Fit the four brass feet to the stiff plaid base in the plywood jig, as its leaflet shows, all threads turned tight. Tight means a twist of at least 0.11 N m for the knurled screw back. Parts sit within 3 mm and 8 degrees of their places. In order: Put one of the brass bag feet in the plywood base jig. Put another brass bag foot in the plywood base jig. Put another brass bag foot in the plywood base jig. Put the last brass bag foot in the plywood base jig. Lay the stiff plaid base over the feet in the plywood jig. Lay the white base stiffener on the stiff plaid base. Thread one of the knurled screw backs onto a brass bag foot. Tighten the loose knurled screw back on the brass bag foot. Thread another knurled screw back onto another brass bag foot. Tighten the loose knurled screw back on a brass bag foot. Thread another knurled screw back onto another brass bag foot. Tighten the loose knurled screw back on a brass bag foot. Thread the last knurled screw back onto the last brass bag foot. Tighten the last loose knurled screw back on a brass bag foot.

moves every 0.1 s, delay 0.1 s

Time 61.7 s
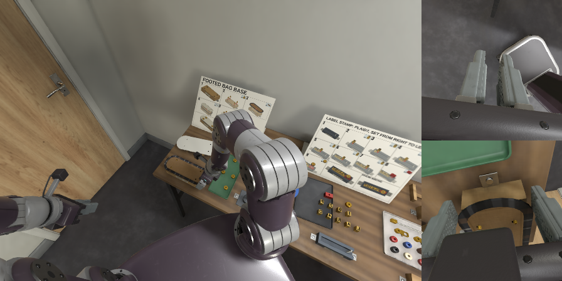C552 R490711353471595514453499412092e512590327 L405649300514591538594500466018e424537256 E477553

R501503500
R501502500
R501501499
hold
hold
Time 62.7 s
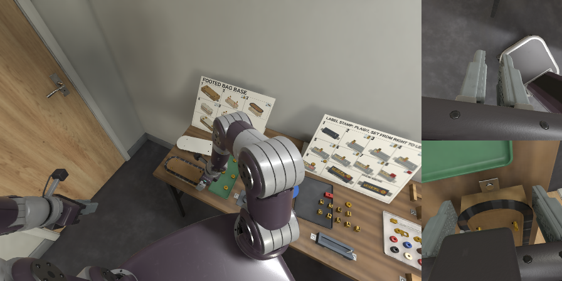C552 R490713353471595514453499412094e512592328 L405649300514591538594500466018e424537256 E477553

hold
R502499499
R504499498
R506497496
R508494495
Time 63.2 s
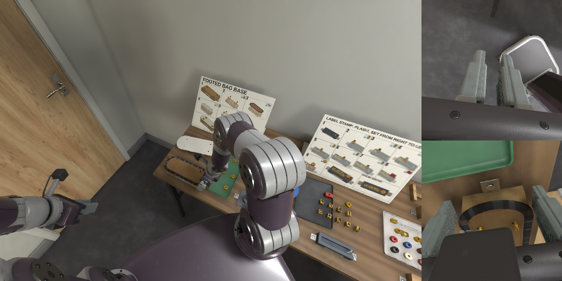C552 R491713352471595514453499412094e513591327 L405649300514591538594500466018e424537256 E477553

R506486496
R502478498
R500477500
R499482500
R499489500
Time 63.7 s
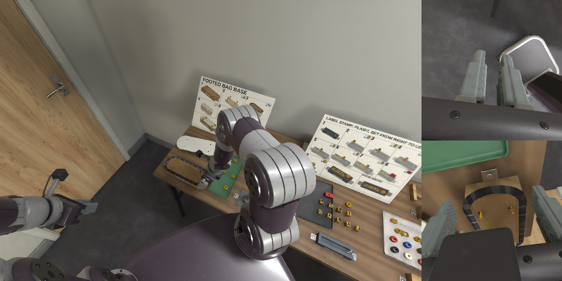C552 R492703352471595514453499412094e514582326 L405649300514591538594500466018e424537256 E477553

hold
hold
hold
R503491506500499500500
R506485515500497500500
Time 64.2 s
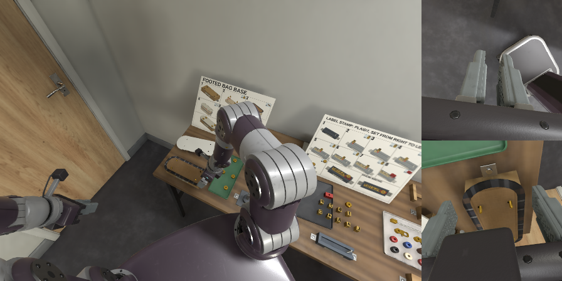C552 R492701353471595514453499411094e514580327 L405649300514591538594500466018e424537256 E477553

R511488529500496500500
R515494543500495499500
R518497549500494499500
R518499550500494500500
R518500550501495500500
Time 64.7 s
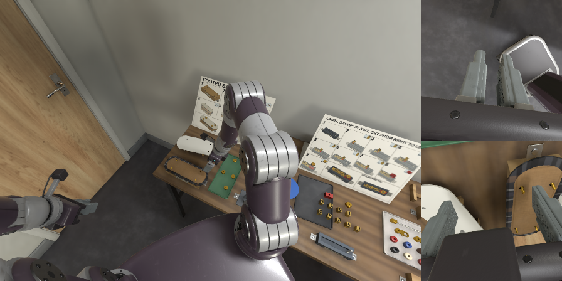C553 R500698374470595510463498407094e520578344 L405649300514591538594500466018e424537256 E477553

R518501549501495499500
R517506546501495499500
R515513540501495499500
R509517525502496500500
R503516509502498500500
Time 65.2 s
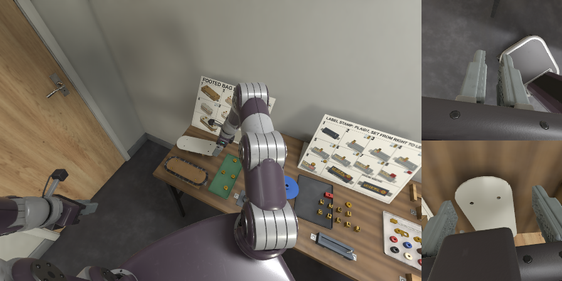C553 R508704396470595508472499404094e526590354 L405649300514591538594500466018e424537255 E477553

R499509501
R499502500501500500500
R499499499
hold
R500500500
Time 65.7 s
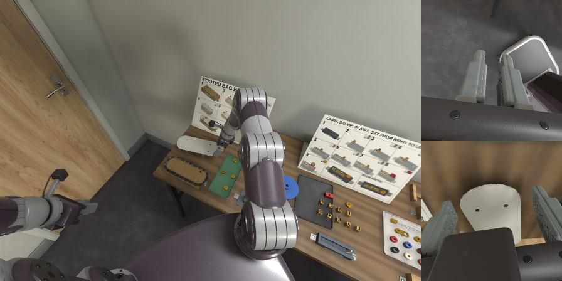C552 R508706396470595508472500404094e526592355 L405649300514591538594500466018e424537256 E477553

R500504501
R499509502500499500500
R498515504
R498520505
R496518503
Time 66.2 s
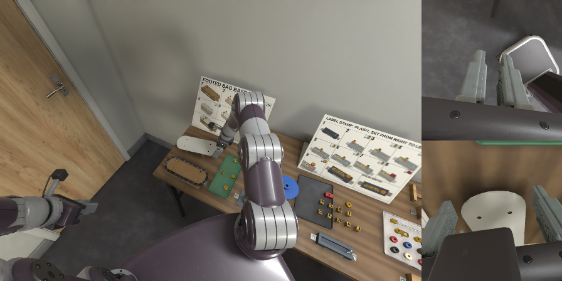C552 R507713398470595508473499404094e526600356 L405649300514591538594500466018e424537256 E477553

R494513501
R493506501501500500500
R493501501
R495499500
R497499500
